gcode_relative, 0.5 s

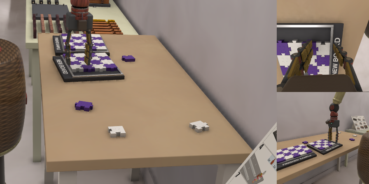R 409 118 67, 0 0 -100, -100 -6 0, 60. Base. Camera 59 -1533 659, 32 86 -39, 95 -31 9

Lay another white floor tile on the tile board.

G91 G1 X6.2 Y-123.6 Z9.1 A0.3 B0.1 C21.3 S60.5
